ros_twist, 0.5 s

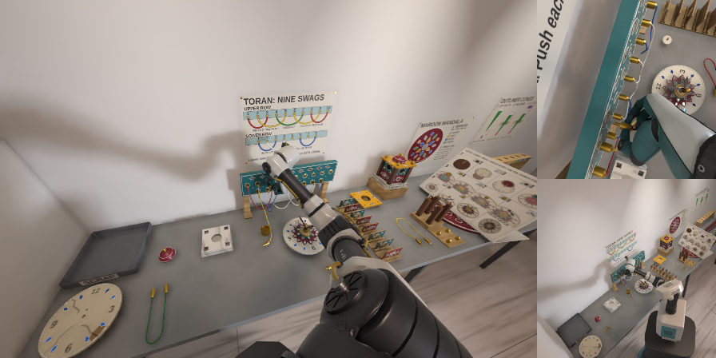R 515 -528 209, 68 33 -65, -40 -58 -71, 2, tips 18 34 106, 18 57 109, 6 45 64, -11 43 56, -22 42 51. Base. Head -45 35. Camera 56 -69 717, 58 -58 -58, -71 -71 0

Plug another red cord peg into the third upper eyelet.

twist: {linear: {x: 0.023, y: -0.012, z: -0.001}, angular: {x: 0.00, y: 0.00, z: -0.01}}
gripper: {position: 0.000}
thumb: {thumb_x: 0.000, thumb_y: 0.000, thumb_z: 0.000}
index: {index_x: 0.000, index_y: 0.000, index_z: 0.000}
middle: {middle_x: 0.000, middle_y: 0.000, middle_z: 0.000}
ring: {ring_x: 0.000, ring_y: 0.000, ring_z: 0.000}
little: {little_x: 0.000, little_y: 0.000, little_z: 0.000}
cmd_vel: {linear: {x: 0.000, y: 0.000}, angular: {z: 0.000}}
head: {pan: 0.00, tilt: 0.00}
